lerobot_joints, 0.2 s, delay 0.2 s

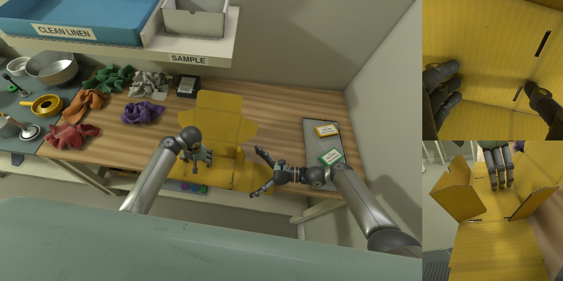R joints 16 28 -24 57 -75 21 73, 442 -113 66, 8 95 -31, 100 -8 1, 126, tips 0 -100 128, 23 101 129, 0 102 129, -23 101 129. L joints 5 2 -11 88 -40 -85 -32, 478 124 21, 10 -2 -100, -12 99 -3, 80, tips 0 50 145, 23 -48 147, 0 -48 147, -23 -48 147. Torso joints 903. Base. Head 8 59. Camera 116 8 814, 51 8 -86, 15 -99 0
{"right_j1.pos": 15.8, "right_j2.pos": 28.0, "right_j3.pos": -24.0, "right_j4.pos": 56.6, "right_j5.pos": -75.4, "right_j6.pos": 20.6, "right_j7.pos": 72.8, "right_grip.pos": 100, "right_thumb_x.pos": 0.0, "right_thumb_y.pos": -99.6, "right_thumb_z.pos": 127.9, "right_index_x.pos": 23.0, "right_index_y.pos": 101.4, "right_index_z.pos": 129.2, "right_middle_x.pos": 0.0, "right_middle_y.pos": 101.7, "right_middle_z.pos": 129.1, "right_ring_x.pos": -23.0, "right_ring_y.pos": 101.2, "right_ring_z.pos": 129.4, "left_j1.pos": 4.9, "left_j2.pos": 2.1, "left_j3.pos": -11.0, "left_j4.pos": 87.6, "left_j5.pos": -40.1, "left_j6.pos": -85.3, "left_j7.pos": -31.7, "left_grip.pos": 63, "left_thumb_x.pos": 0.0, "left_thumb_y.pos": 49.9, "left_thumb_z.pos": 145.0, "left_index_x.pos": 23.0, "left_index_y.pos": -48.0, "left_index_z.pos": 146.6, "left_middle_x.pos": 0.0, "left_middle_y.pos": -47.6, "left_middle_z.pos": 146.8, "left_ring_x.pos": -23.0, "left_ring_y.pos": -47.6, "left_ring_z.pos": 146.8, "t1.pos": 902.9, "forward.pos": 0.0, "left.pos": 0.0, "turn_left.pos": 0.0, "pan.pos": 8.4, "tilt.pos": 58.9}

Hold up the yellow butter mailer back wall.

{"right_j1.pos": 20.6, "right_j2.pos": 27.9, "right_j3.pos": -29.3, "right_j4.pos": 53.5, "right_j5.pos": -76.1, "right_j6.pos": 23.0, "right_j7.pos": 81.8, "right_grip.pos": 100, "right_thumb_x.pos": 0.0, "right_thumb_y.pos": -102.6, "right_thumb_z.pos": 125.6, "right_index_x.pos": 23.0, "right_index_y.pos": 102.3, "right_index_z.pos": 128.3, "right_middle_x.pos": 0.0, "right_middle_y.pos": 102.5, "right_middle_z.pos": 128.2, "right_ring_x.pos": -23.0, "right_ring_y.pos": 102.4, "right_ring_z.pos": 128.3, "left_j1.pos": 5.7, "left_j2.pos": 5.2, "left_j3.pos": -16.2, "left_j4.pos": 86.0, "left_j5.pos": -37.4, "left_j6.pos": -82.9, "left_j7.pos": -29.5, "left_grip.pos": 52, "left_thumb_x.pos": 0.0, "left_thumb_y.pos": 44.5, "left_thumb_z.pos": 145.2, "left_index_x.pos": 23.0, "left_index_y.pos": -42.5, "left_index_z.pos": 149.2, "left_middle_x.pos": 0.0, "left_middle_y.pos": -47.5, "left_middle_z.pos": 146.8, "left_ring_x.pos": -23.0, "left_ring_y.pos": -47.5, "left_ring_z.pos": 146.8, "t1.pos": 901.2, "forward.pos": 0.0, "left.pos": -0.1, "turn_left.pos": 0.0, "pan.pos": 8.4, "tilt.pos": 58.9}
